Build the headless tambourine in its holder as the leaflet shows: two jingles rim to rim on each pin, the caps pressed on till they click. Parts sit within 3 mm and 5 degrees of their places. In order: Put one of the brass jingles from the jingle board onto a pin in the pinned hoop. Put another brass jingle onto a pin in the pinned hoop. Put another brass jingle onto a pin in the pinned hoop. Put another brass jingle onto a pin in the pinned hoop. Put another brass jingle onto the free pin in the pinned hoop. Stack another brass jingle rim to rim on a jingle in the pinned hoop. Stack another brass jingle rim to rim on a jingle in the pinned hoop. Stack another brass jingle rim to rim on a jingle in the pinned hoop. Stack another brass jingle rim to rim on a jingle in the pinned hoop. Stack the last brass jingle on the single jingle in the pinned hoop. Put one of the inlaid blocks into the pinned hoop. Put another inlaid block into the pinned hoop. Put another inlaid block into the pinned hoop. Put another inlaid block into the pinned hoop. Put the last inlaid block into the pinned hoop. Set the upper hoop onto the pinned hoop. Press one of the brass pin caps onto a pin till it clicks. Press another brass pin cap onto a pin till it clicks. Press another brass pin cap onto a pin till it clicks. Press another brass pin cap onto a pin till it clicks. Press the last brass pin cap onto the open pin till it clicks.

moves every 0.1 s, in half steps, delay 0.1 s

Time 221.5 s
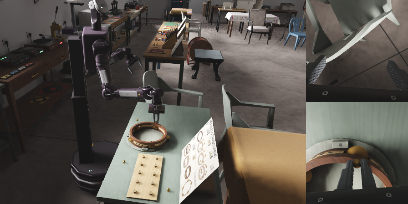C527 R514728616500600500600500494013e430687644 L470699805542588523432547444110e373685752

hold
hold
hold
hold
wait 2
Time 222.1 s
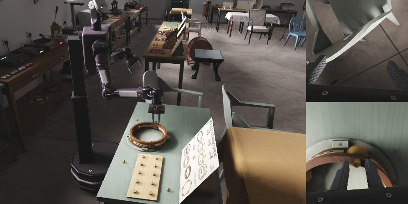C527 R514728616500600500600500494028e430687644 L470699805542588523432547444110e373685752

R496498502
hold
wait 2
R498480502500500500504
R496462496500502500500
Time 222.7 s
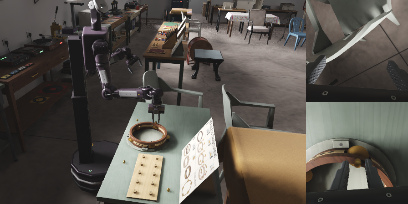C527 R513728616500600500600500494028e429687644 L470699805542588523432547444110e373685752

R482464465500510500500
R463476434500516500500
R454488417500520500500
R453494411500524500500
